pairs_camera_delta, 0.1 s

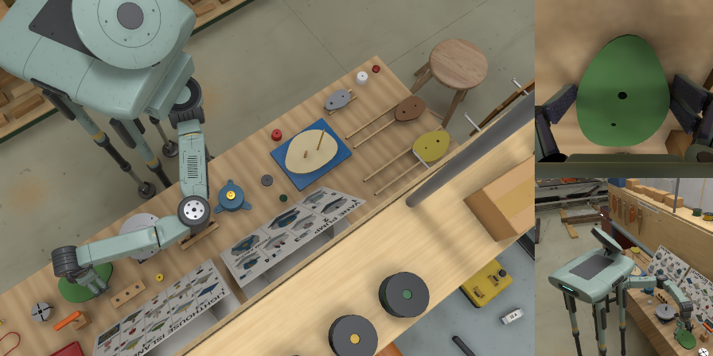R -559 314 1373, -7 36 93, 64 73 -24, 115. Base. Camera 1412, 1 -32 -95

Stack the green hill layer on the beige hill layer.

position x=+0 y=-1 z=-3 grip=-10 | base forward=+0 left=+0 turn_left=+0.0
